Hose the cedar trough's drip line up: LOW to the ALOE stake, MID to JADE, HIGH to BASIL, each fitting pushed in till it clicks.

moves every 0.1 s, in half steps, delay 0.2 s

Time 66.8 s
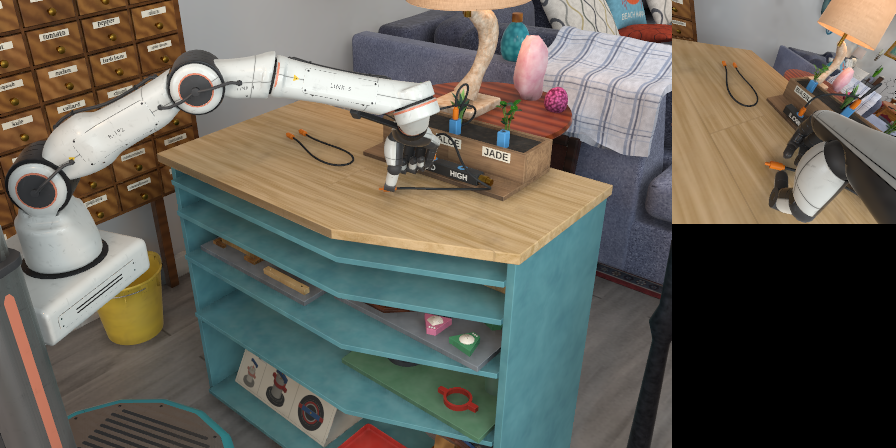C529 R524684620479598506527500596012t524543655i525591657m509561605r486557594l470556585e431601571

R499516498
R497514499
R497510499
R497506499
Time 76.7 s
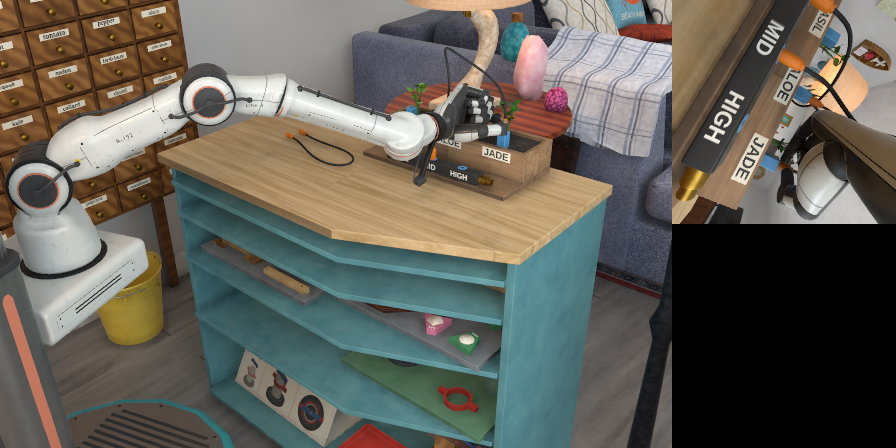C529 R591658636599514503498491600000t517552653i526578657m509564588r486561579l468559572e434610580

hold
hold
R499490503t505515494i503486492
Rt499500500i500499500
Rt499499500i499501500
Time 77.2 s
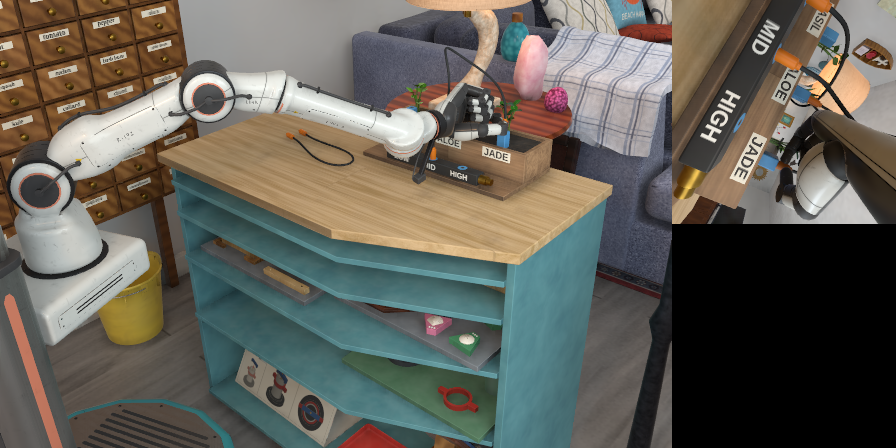C529 R591657636599515503498492600000t518552653i526578657m509564588r486561579l468559572e433609580

Rt499499500i499502500
Rt500499500i500503500
Rt500498500i500503500
Rt502492500i498510499m500498506r500498505l501498505
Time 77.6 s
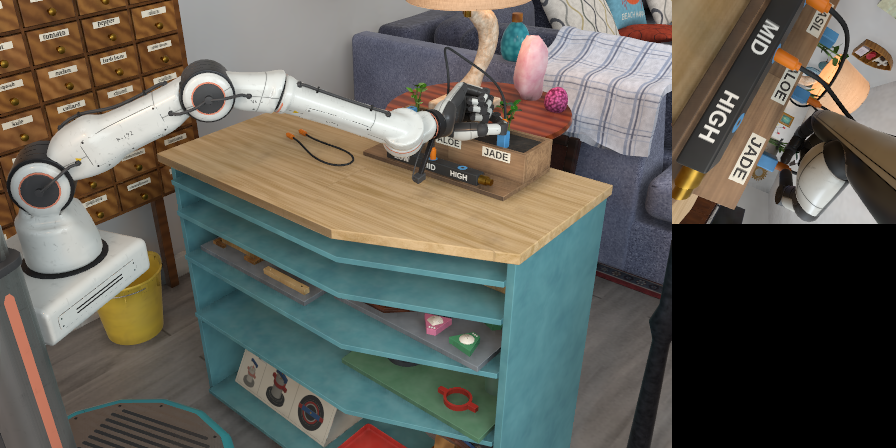C529 R591657636599514503498492600001t518549654i526579657m509564588r486561579l468559572e433608580

Rt504489501i498510500m500499508
Rt505492501i499507500m500499508r500498509l501498508
Rt504499501i500502500m500500509r500498507l500499505
Rt502504500m500499508r500501505l500500504
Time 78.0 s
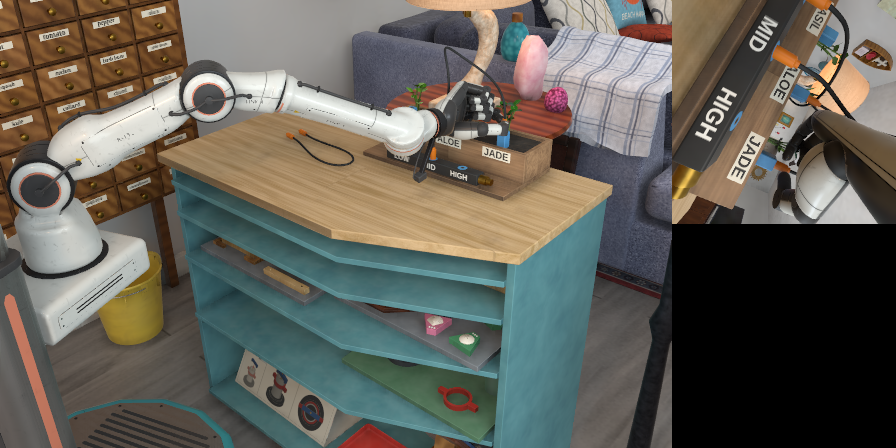C529 R591656637599514503498492600010t519543654i525586657m509563592r486560582l469558575e433609580

Rm500500503r500500503l501500502
Rm500500503r500500503l501500502
Rt500501500l501500502
Rr500499502l500499502
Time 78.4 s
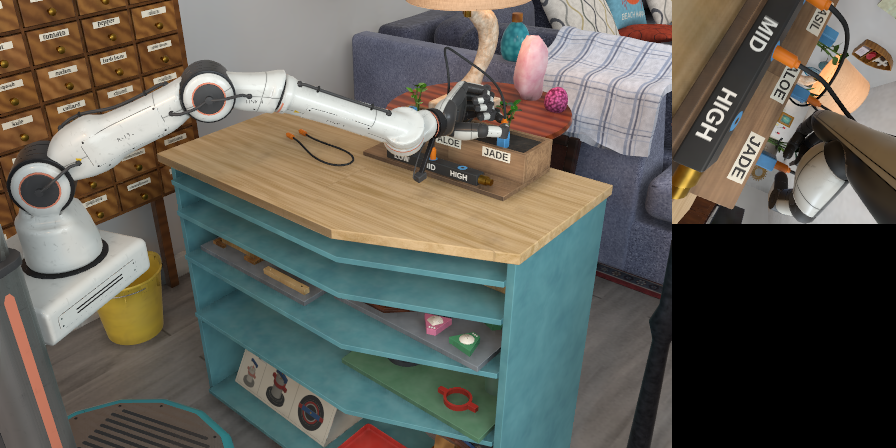C529 R591656637599514503498492600014t524542655i525591657m509562603r486559591l469556582e433609580

hold
hold
R483490492l501500500
R469484479
R456476456502502505500
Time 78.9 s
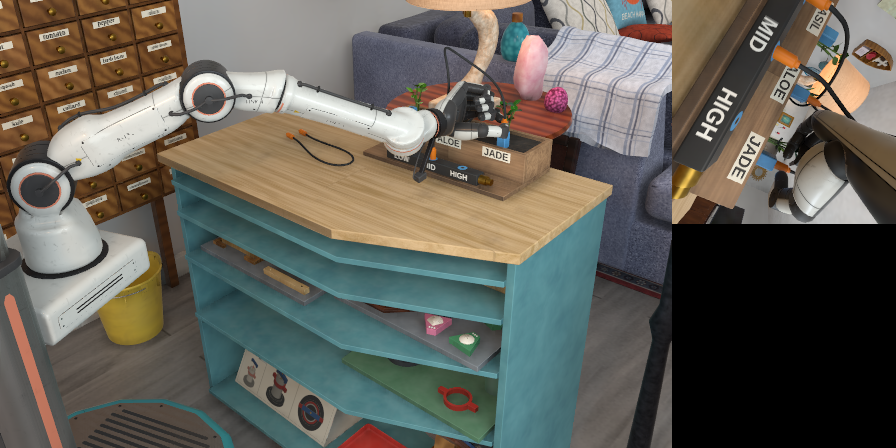C529 R591656637599514503498492600013t524543655i525591657m509562605r486557594l469555584e433609580

R452476436505504515500
R452476436509506525500
R457482447511508530500
R458484455511510535500
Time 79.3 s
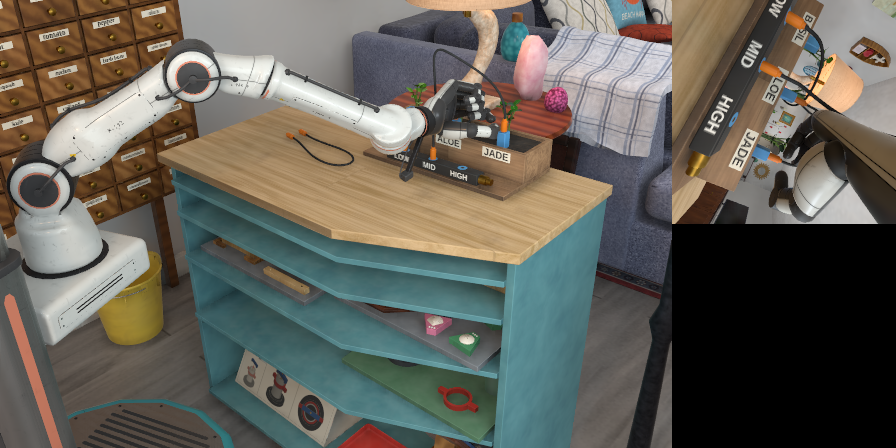C529 R583653628598519502500490600012t524543655i525591657m509562605r486557594l470555584e427595576

R453484459511510535500
R448488466511510535500
R441492471511510535500
R436492478511510535500
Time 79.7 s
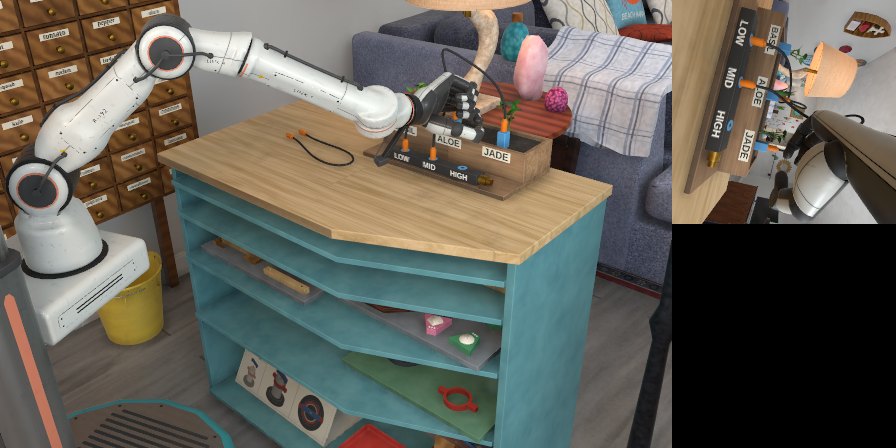C529 R575651619593538499508484598013t524543655i525591657m509562605r486557594l470555584e419583571

R429494488513510534500
R422496498513510534500
R416500509511508535500
R414502519511508535500
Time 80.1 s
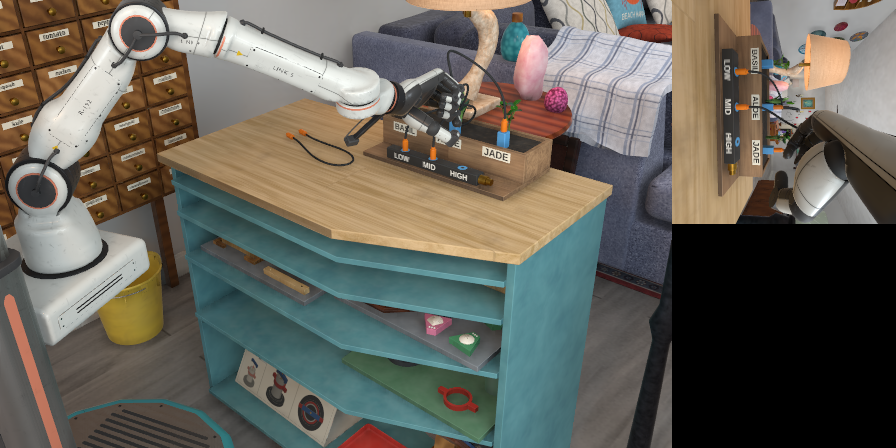C529 R559650613579562497521478595013t524543655i525591657m509562605r486557594l470555584e409574569

R411506527510508533500
R410506534509508531500
R410508543509508531500
R412508548509508531500
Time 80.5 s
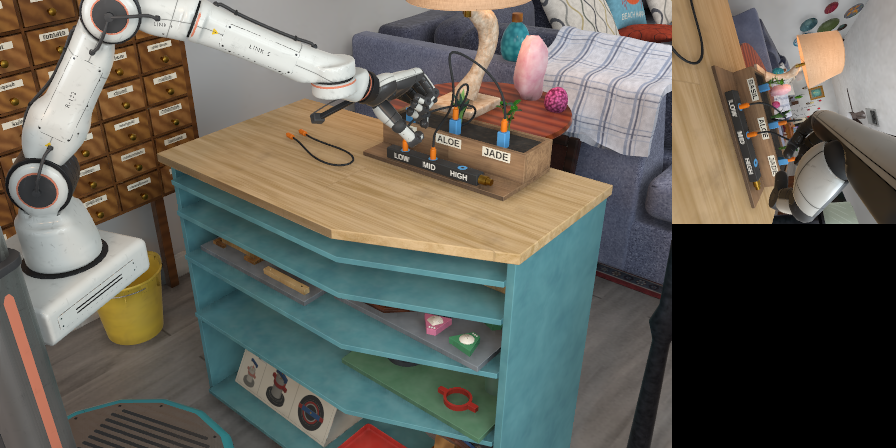C529 R540652617562579499532476592013t524543655i525591657m509562605r486557594l470555584e398566569

R416510553509506529500
R418512556510506526500
R421512559510506526500
R424510565509506525500
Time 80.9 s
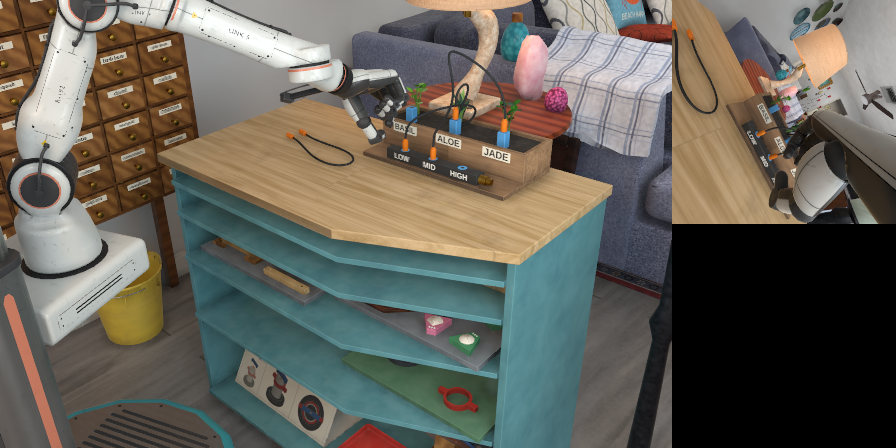C529 R521654627544590502543477588013t524543655i525591657m509562605r486557594l470555584e389561571

R427512568509506525500
R432514568509506525500
R434514569509504525500
R436514572508504523500
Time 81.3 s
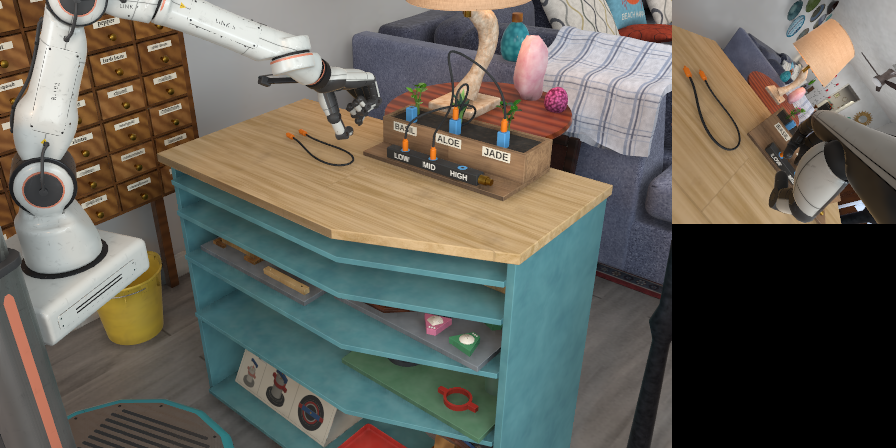C529 R503658641527596506551480583013t524543655i525591657m509562605r486557594l470555584e383559573

R438514576508506523500
R443516578509506525500
R447516578511506524500
R450518579511506524500
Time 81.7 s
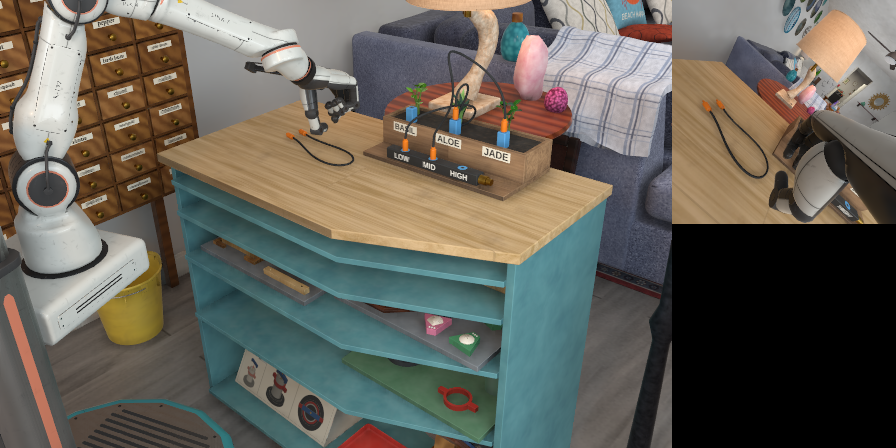C529 R488662658510599511558485580013t524543655i525591657m509562605r486557594l470555584e382559577

R453520580511506526500
R458522582511506526500
R461524585512506527500
R467528587511506526500
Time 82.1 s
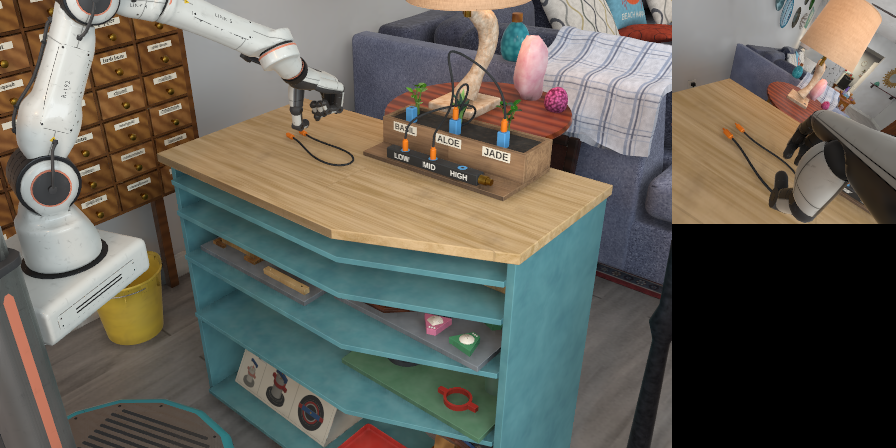C529 R477666676493598517565492576013t524543655i525591657m509562605r486557594l470555584e385562584

R471534583509506520500
R477540572508504512500
R484540557505502506500
R491534535
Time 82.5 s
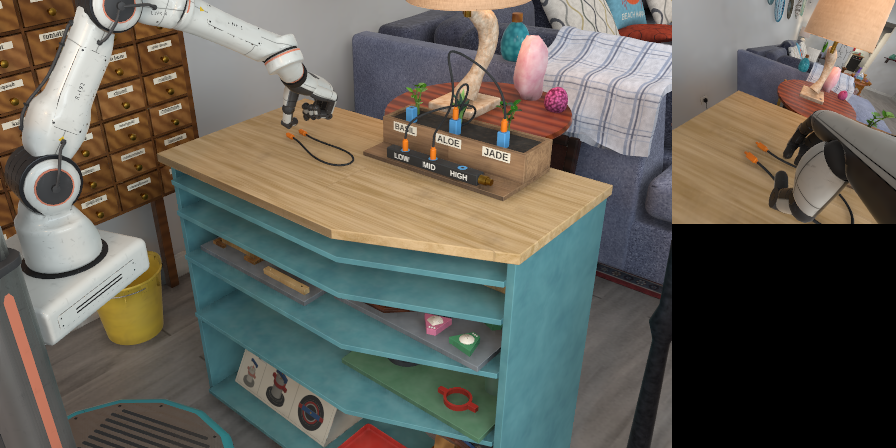C529 R469672693477595523569499573013t524543655i525591657m509562605r486557594l470555584e392569594

R497524517504502498500
R498512505
hold
hold
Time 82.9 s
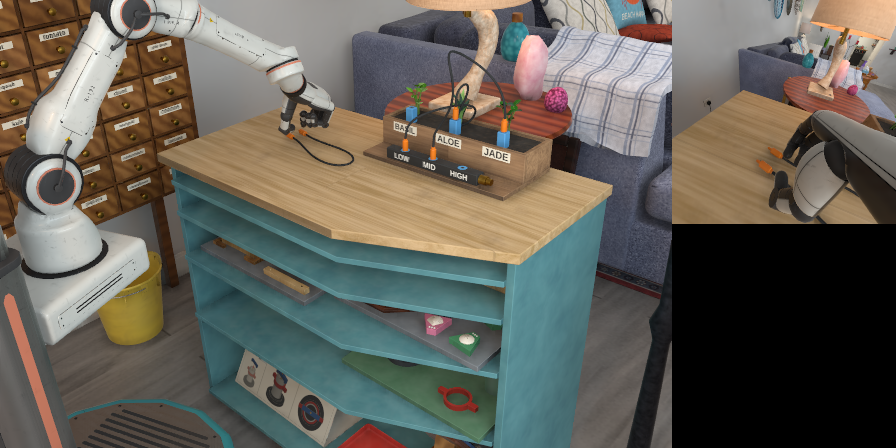C529 R466681705473593525569501572013t524543655i525591657m509562605r486557594l470555584e395573600

hold
hold
hold
hold
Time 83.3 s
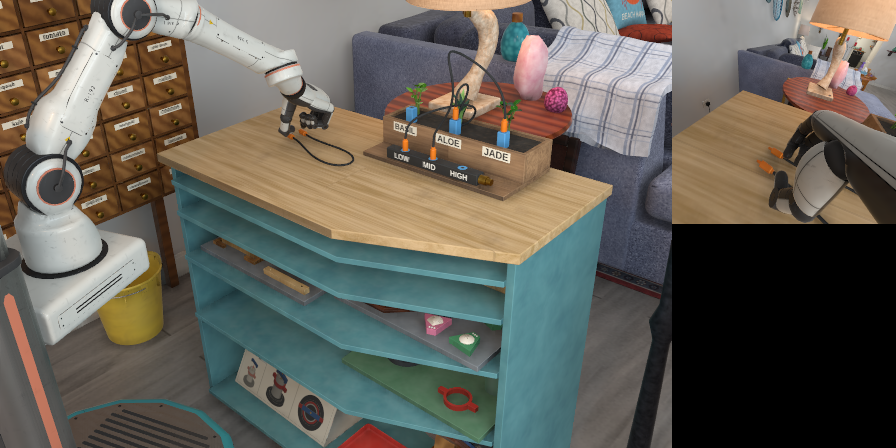C529 R466682705473593526570500572013t524543655i525591657m509562605r486557594l470555584e395573600

hold
R486504508
R473510519500502500500
R466514522
R470516520
R478518510
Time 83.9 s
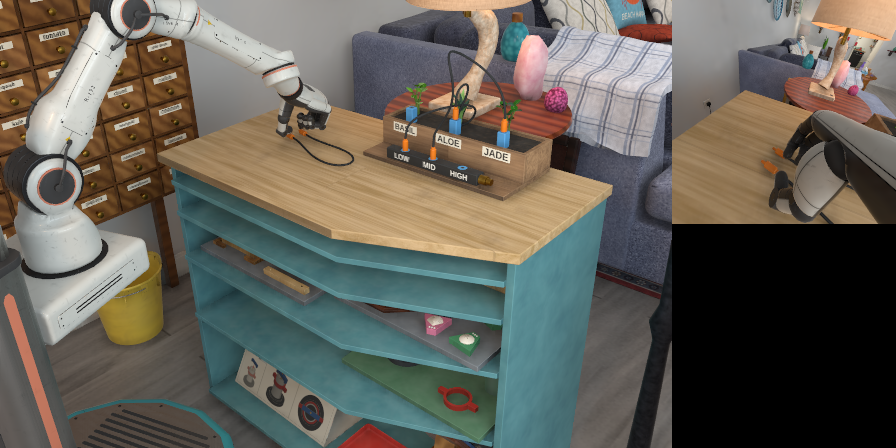C529 R463683707473593526570500571013t524543655i525591657m509562605r486557594l470555584e394574601

R488518499
R492512493
R491508489
R487506486
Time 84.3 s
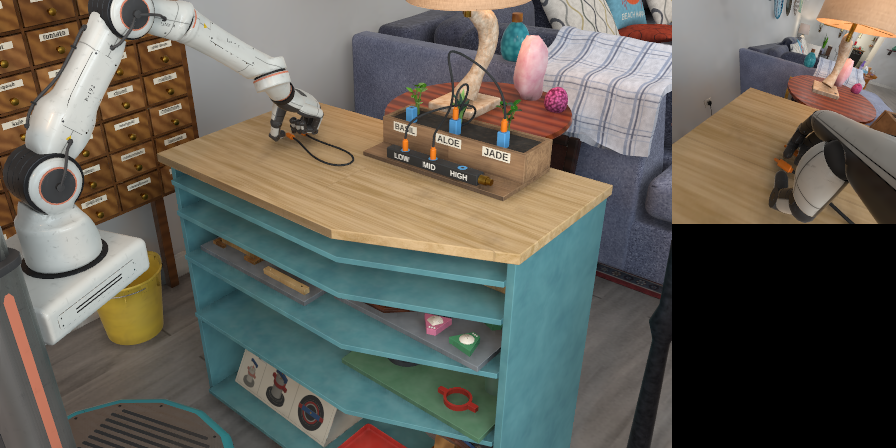C529 R458687710474593526570500571013t524543655i525591657m509562605r486557594l470555584e393574603

R487510486
R491512489
R494510492
R496506495
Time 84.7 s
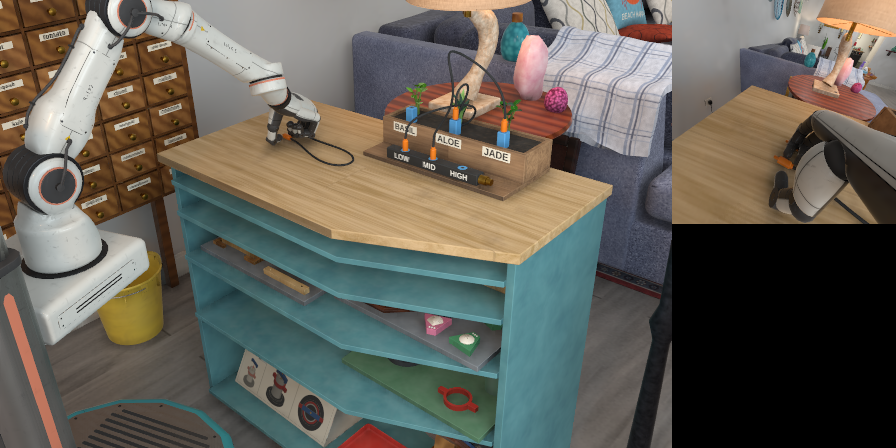C529 R456689708474593527570499571012t524543655i525590657m509562605r486557594l470555584e392573602

hold
hold
R497504497i499500500
R497502497t499498501
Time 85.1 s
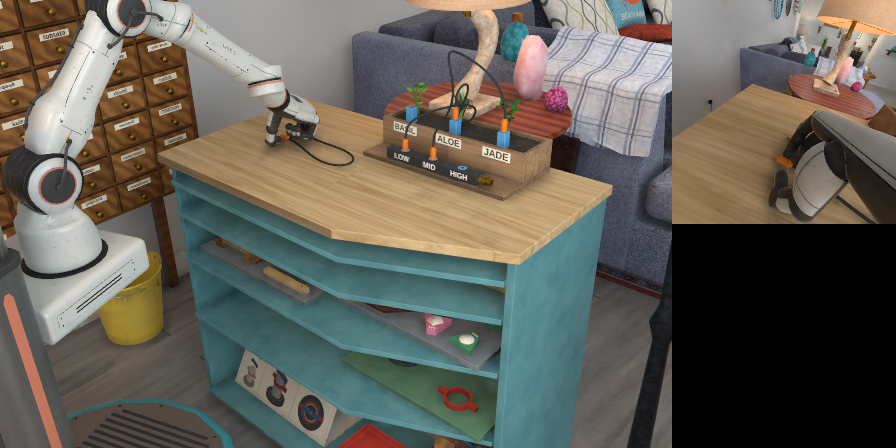C529 R456690707474593527570499571012t525544654i525591656m509562605r486557594l470555584e392573602

hold
hold
Rt499501501i500498500
Rt500504501i501495500
hold
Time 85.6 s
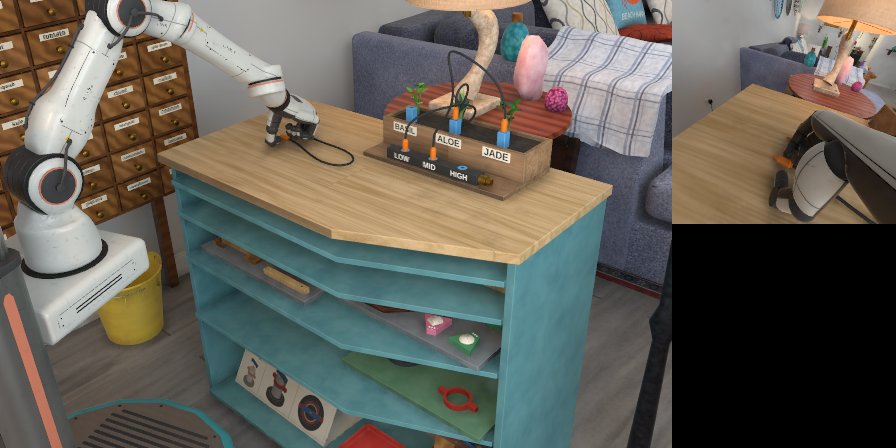C529 R456690707474593527570500571012t525544654i525591656m509562605r486557594l470555584e392573602

Ri501495500
Rt499502500i500495500
Rt499502500i500495500
Rt499503500i500495500
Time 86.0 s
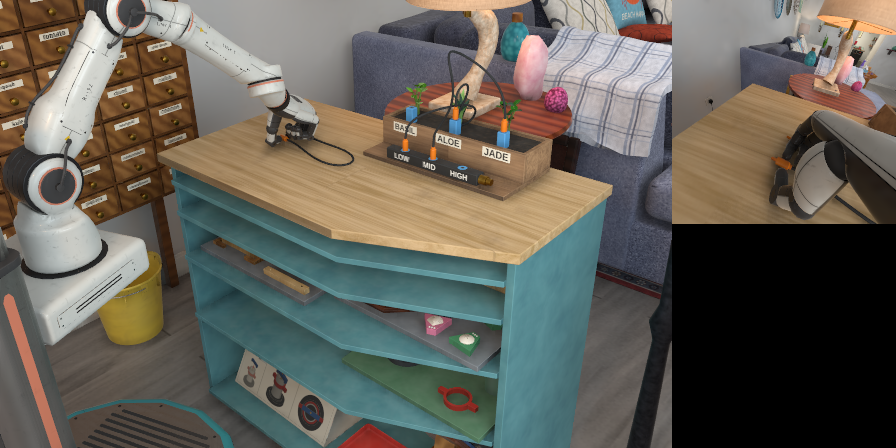C529 R455690707473593526570500571006t525547654i526586656m509562605r486557594l470555584e392573602

Rt499503500i500495500
Rt499499500i500500501
Rt500501499i501498498m500500499r500500499
Rt500504498i501496497m500500496r500500496l500501497
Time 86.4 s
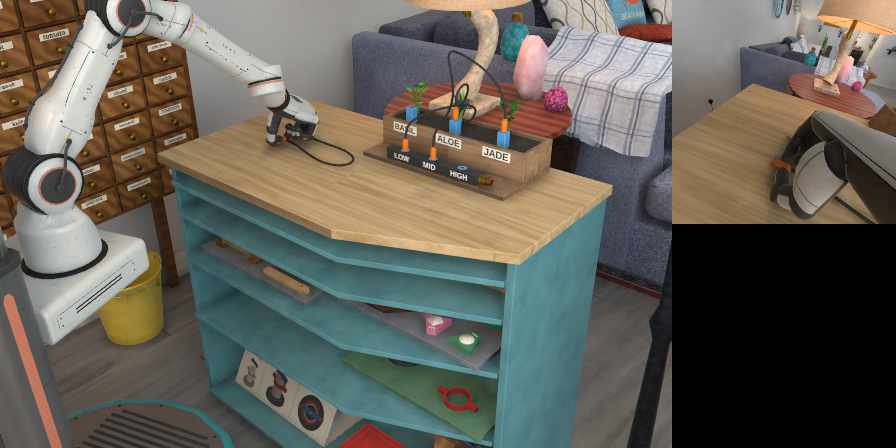C529 R455690707473593526570500571001t525549654i526580657m509562605r486557594l470555584e392573602

Rt500507498i501494497m500499495l501500496
Rm500500495r500500496l501501496
Rt500507498i501494498m500500495r500500496l501501496
Rm500500496r500500496
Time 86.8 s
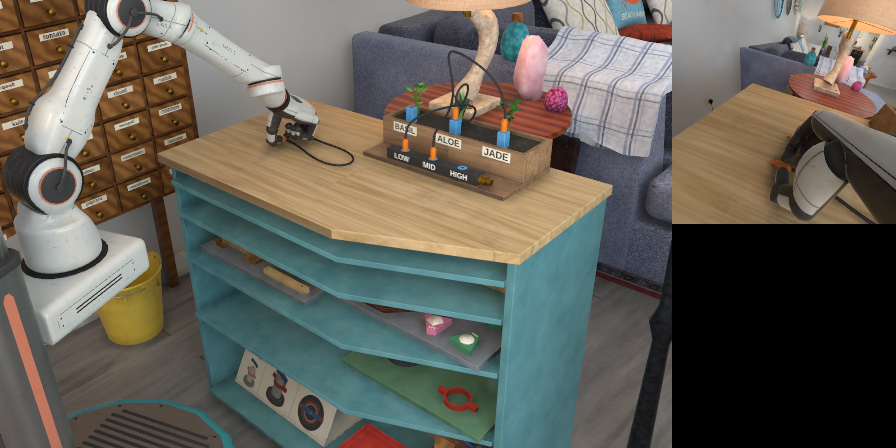C529 R455690707473593526570500571000t525549653i526579656m509562601r486557591l470556582e392573602

Rm500500496r500501496l500501497
Ri501494497m500500496r500501496l500501497
R499498498t501510497i502491496m500500496r500501496l500501497
R501490493t502518492i503483491m500501497r499501498
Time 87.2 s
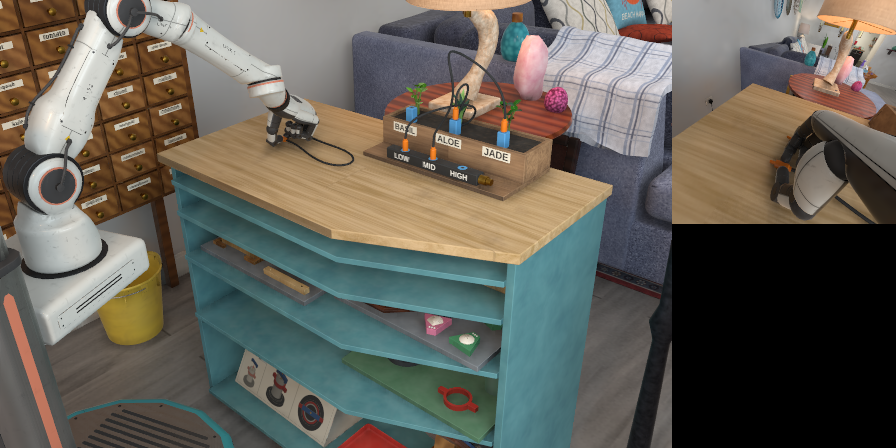C529 R455690707473593526570500571000t525550654i526579656m509562596r486557586l470557577e392573602

R503480483t504527486i505476484r499502498
R511468460t503523488i503479486m500502498r499502498l500501498
R520466436t502519491i503482490m500501496r500501496l500501497
R528470420499498498500t502515493i503486492r500501497l500501497
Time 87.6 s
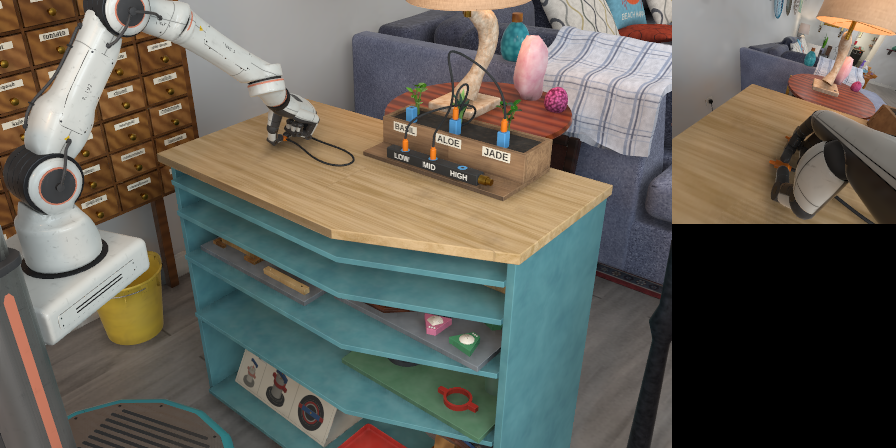C529 R456688705474593526570500571000t525551654i527578656m509563591r486559582l470558574e392572600

R532476409499496494500t502517492i502484491r500502498
R532482405498494490500t503520490i502481489
R532486405497492488500t504523487i498480487m500500501l500500501
R532488405496490486500t506526485i498479486r499500501
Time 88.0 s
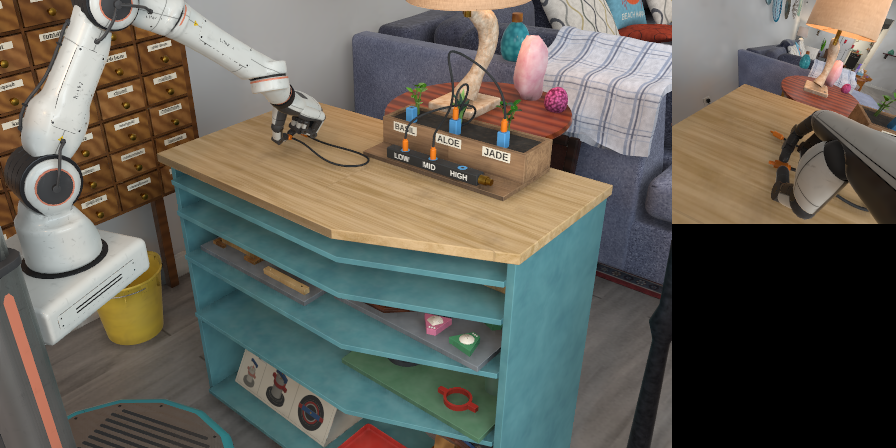C529 R461682689476593527570498572000t525551655i533577656m509564588r486560578l469560571e389566591

R533488407496488482500t506528484i503475483
R535488406496488482500t506528484i505475483
R535490406496488482500
R537490407496488482500
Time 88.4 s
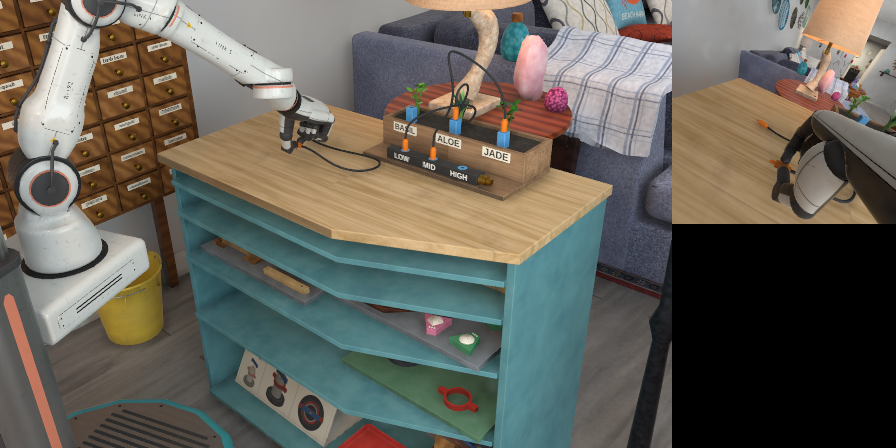C529 R468679671483596524565492576000t524551654i526577657m509564588r485561579l468560572e387562582

R537492407496490482500
R540492408496490482500
R540494408496488482500
R542492409496488482500
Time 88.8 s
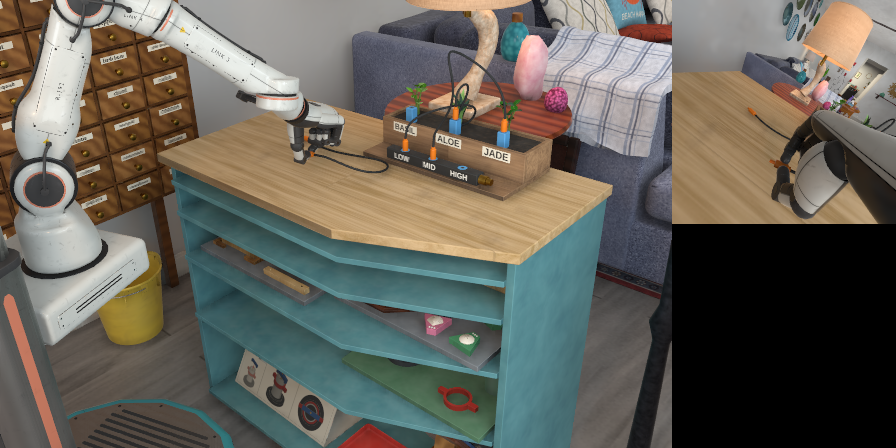C529 R478677648497598522555483582000t524551654i527577657m509564588r485561579l468560572e386560574

R541492411496490482500
R544494412494490483500
R547494413495488480500
R549492414495488480500
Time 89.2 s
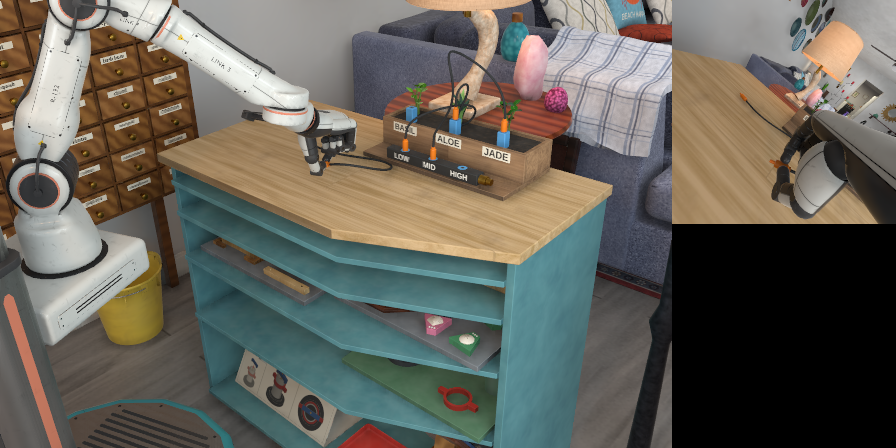C529 R487675630508597521546478586000t524551654i527577657m509564588r485561579l468560572e387560568

R550492416495488480500
R555492418497486477500
R557492422497486477500
R561490425496486476500
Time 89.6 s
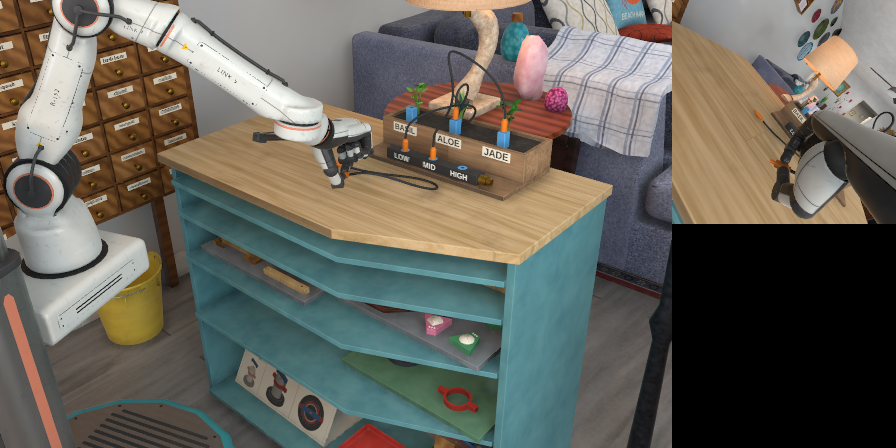C529 R499674609522595520533473591000t524551654i527577657m509564588r485561579l468560572e392562563

R563490430497486473500
R567490439496484471500
R568490450495484469500
R568490465495484469500
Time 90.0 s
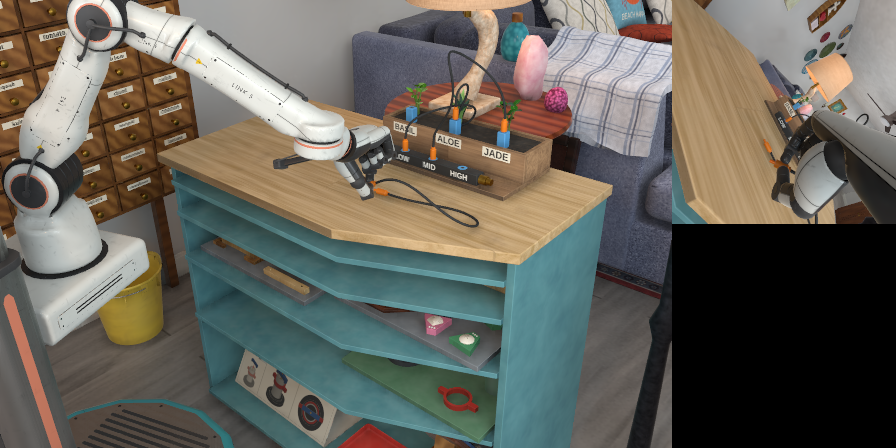C529 R512672594535591521518471594000t524551654i527577657m509564588r485561579l468560572e401567556

R564488480496484471500
R556490493497486473500
R547490501498488475500
R534492507498490481500
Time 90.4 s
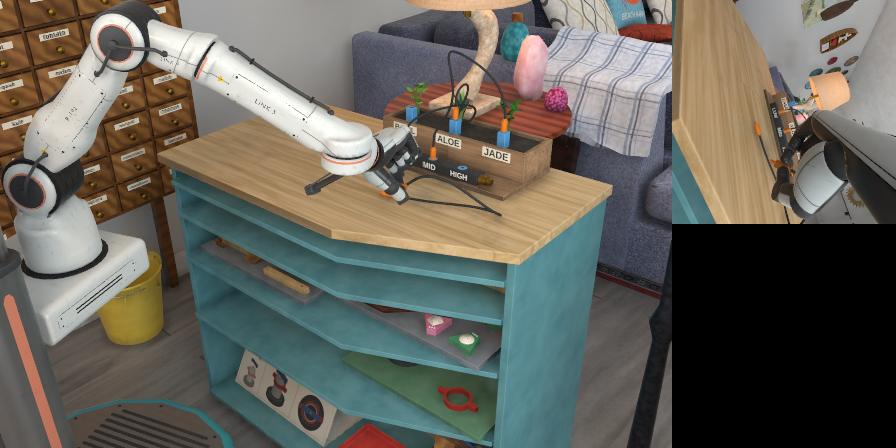C529 R530670584553581526497472596000t524551654i527577657m509564588r485561579l468560572e410575551

R520494506500494489500
R509498505499498494500
Rt507527485i505477485
Rt506523488i504481488m500501499r500501498l501500499
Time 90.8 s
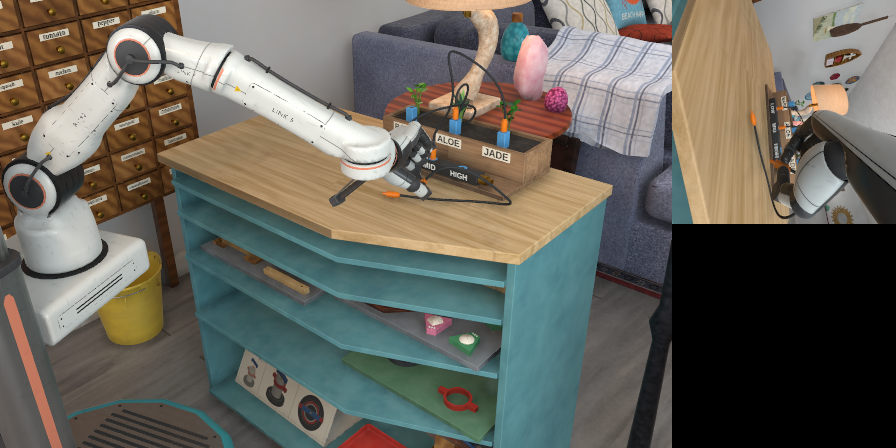C529 R538668585561573529485474596000t524551654i527577657m509564588r485561579l468560572e416580550

Rt505518491i503485491m500501497r500501497l500501498
Rt504514493i502489494m500501498r500502498
Rm499500500r500501500l501500500
R496498502t503514493m500499502r500500501l501499501
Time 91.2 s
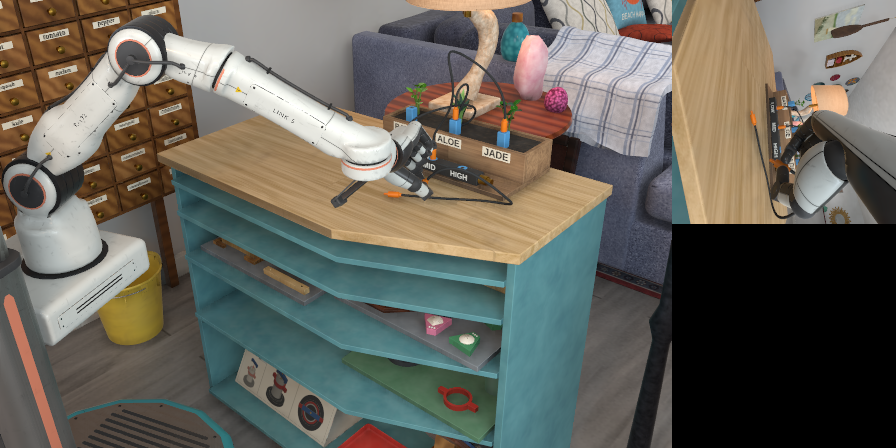C529 R539668585562573529485475596000t525551654i526577657m509565587r485561578l468560571e416580551

hold
hold
hold
R507498506500498496500
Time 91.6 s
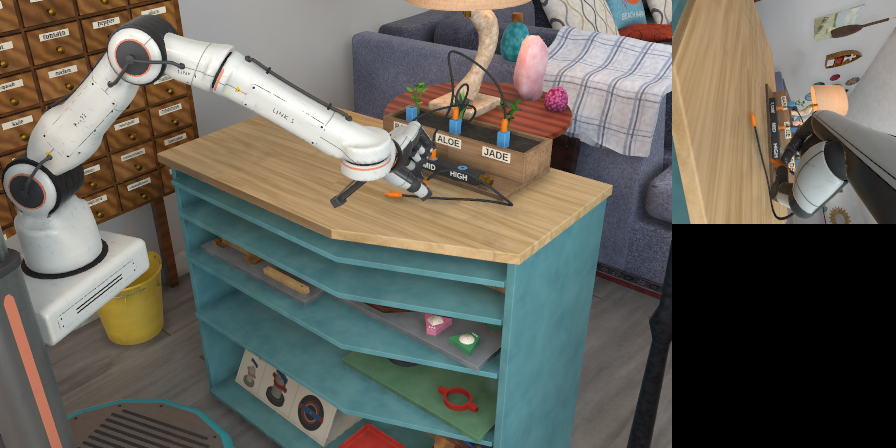C529 R539668585562573529485475596000t527551655i526578657m509564588r486562578l468560571e416580551

R516498512499496492500
R528500525498492486500
R540500537497488479500
R549498555495484474500t502515492i502488493m500500501r500500501l501500501
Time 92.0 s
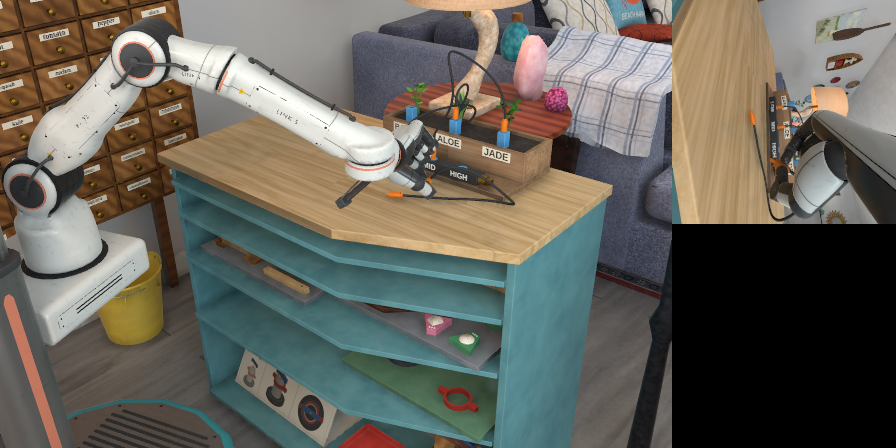C529 R542668587565570530482476595000t527551655i526578657m509564588r486562578l468560571e417581551

R552494567496484471500t503518491i503485491
R549490575499484472500t503521489i504482489
R546490578499484472500t503523487i504480487
R539492583498484470500t504526485i505478485
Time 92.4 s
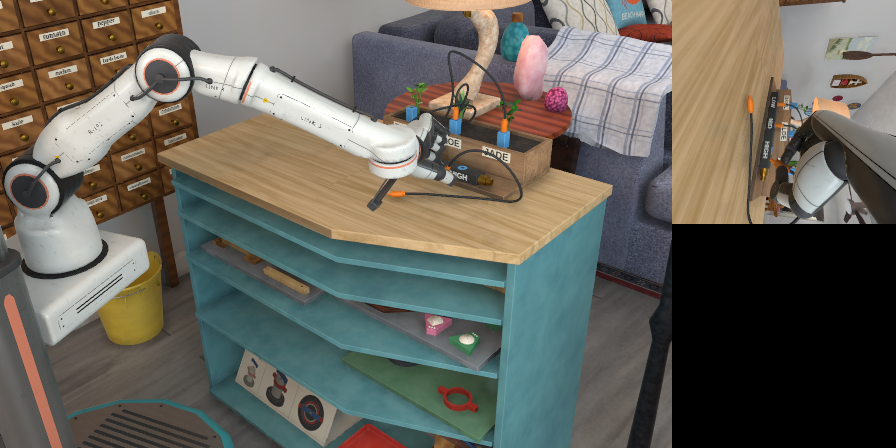C529 R553667600573558537466484593000t526551655i526578657m509564589r486562579l468560572e424589554

R532494582498484470500t504528483i505475483
R525496576499486474500i505475483
R522502569500488476500
R516508554501490482500
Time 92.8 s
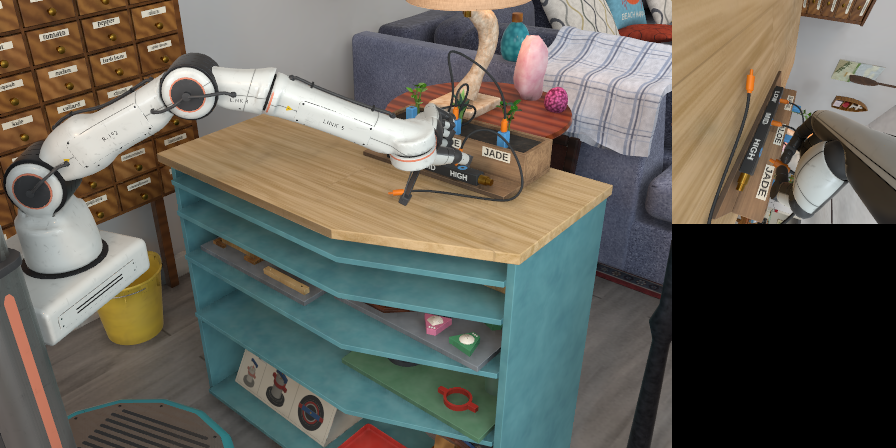C529 R563665618578543545452494588000t526551655i527578657m509564589r486562579l469560572e431600561

R511514539501494488500
R505512520
R501510508t504527484i505477484
Rt503523488i504480488m500501498r499501498l500500499
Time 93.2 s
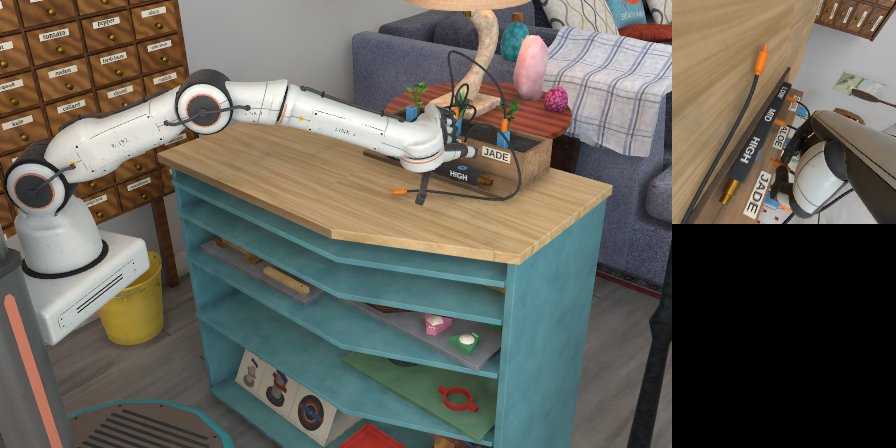C529 R566668630579535550446500584000t526551655i526578657m509564589r486562579l469560572e435609565

Rt503519490i503484490m500501497r499501497l500501498
Rt502514492i502488493
Rt502513493m500499500r500500499l501500500
Rm500499502r500500501l501499501
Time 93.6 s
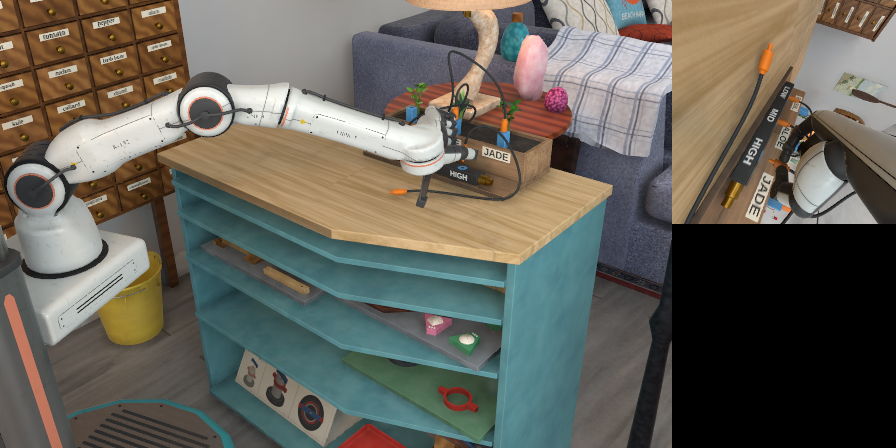C529 R567669630579535550446500584000t527551655i531578657m509565586r485562577l468561570e436610566

hold
hold
R497496499
hold
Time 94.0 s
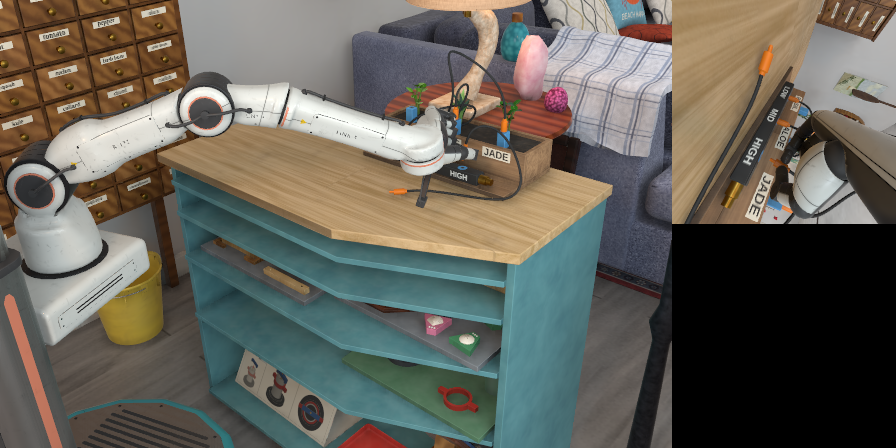C529 R567669630579535550447500585000t526551655i526578657m509564588r485562578l468560571e436610566

hold
hold
hold
hold
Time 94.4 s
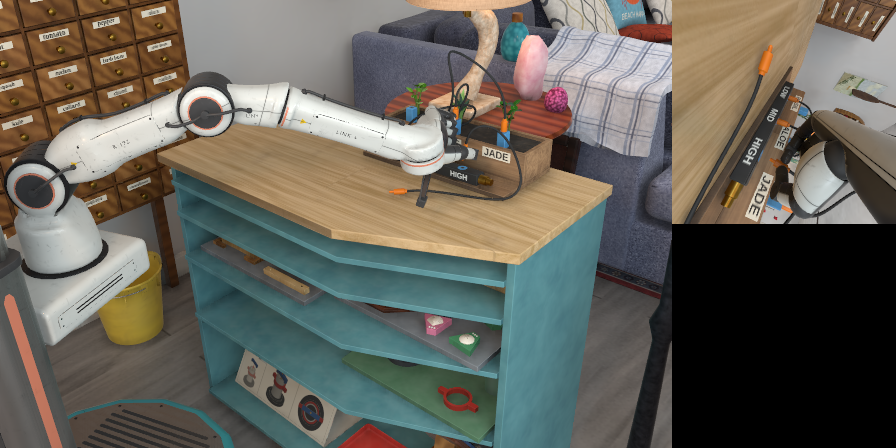C529 R567669630579535550447500585000t526551655i526578657m509564588r485562578l468560571e436610566

hold
R495504498498498495500
R495512498496498491500
R495514498495500489500
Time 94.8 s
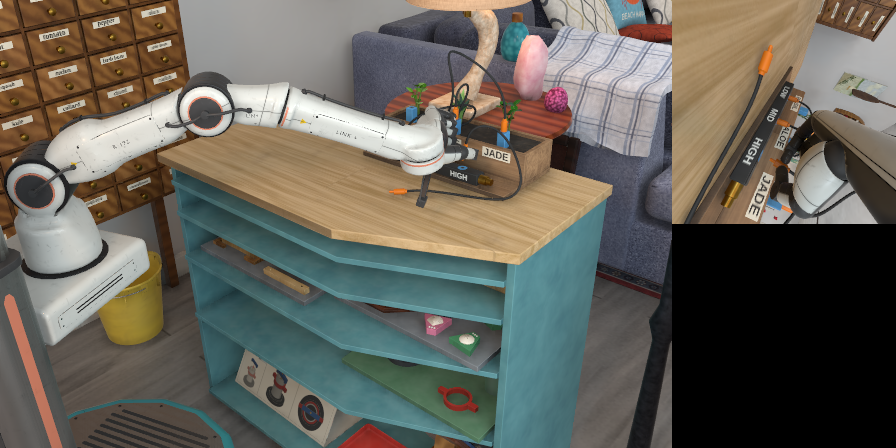C529 R567669630579534550446500584000t526551655i526578657m509564588r485562578l468560571e436610566

R496514500495500489500
R496512500
R497510499
R497508499498502501500
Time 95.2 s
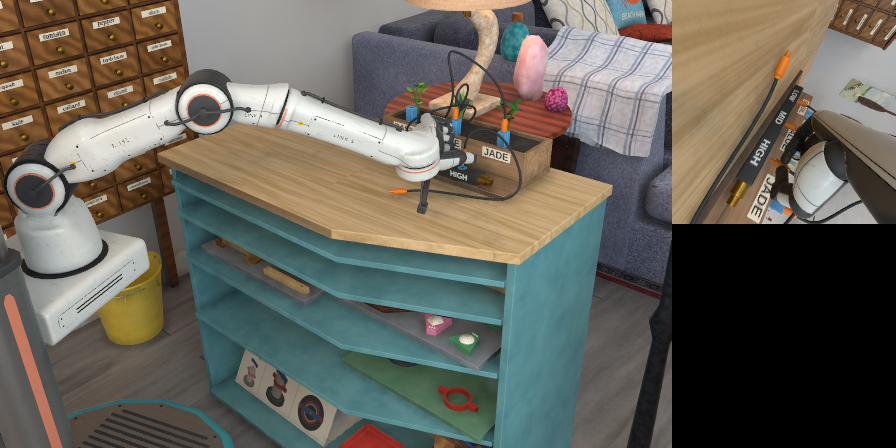C529 R566672630581530550446507584000t526551655i526578657m509564588r485562578l468560571e435609566

R497508499
hold
hold
hold
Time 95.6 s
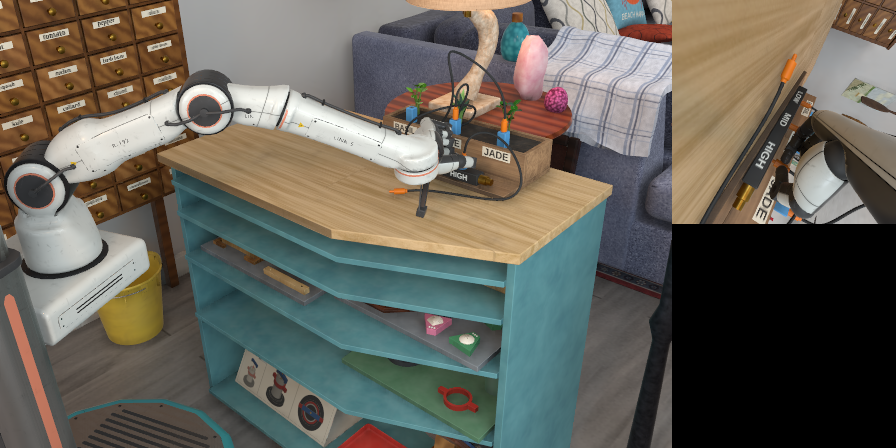C529 R566675630582530549447508584000t526551655i526578657m509564588r485562578l468560571e436610566

hold
R497498499
hold
R495502498
R495506498
R497512499
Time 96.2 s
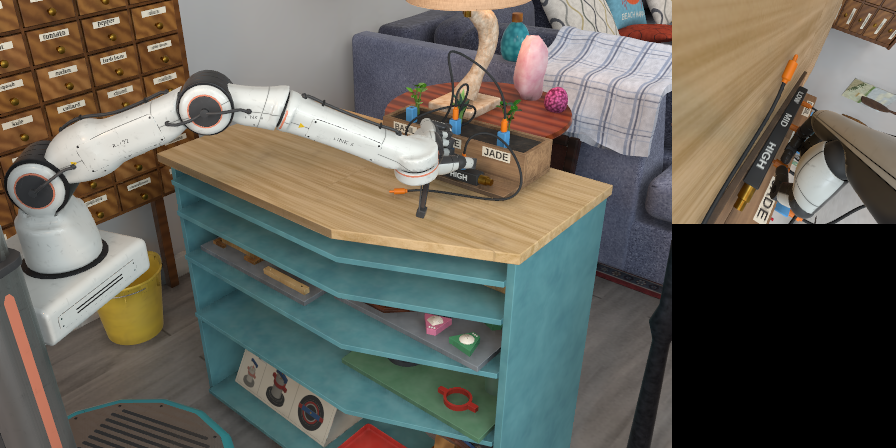C529 R566675630582531549447508584000t527551655i526578657m509564588r485562578l468560571e436610566

R498518501
R499526503t502516492i503486492m500500501r500499501l501499501
R500536504t503519490i503483490
R502538504t504522488i504481488l501500501
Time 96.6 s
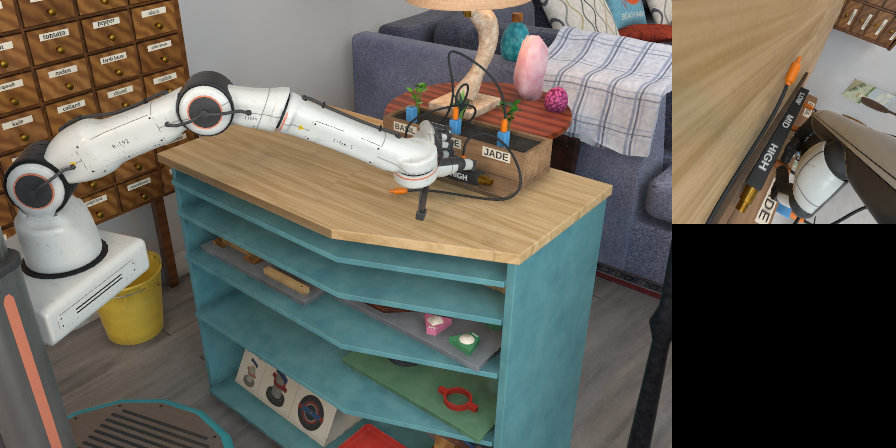C529 R566676630582530549447508584000t526551654i526578657m509564588r485562578l468560571e436610566

R499538503t503523488i502477485
R498544501t503526486i502475482
Rt506527485i505474482
R500534504t506527485
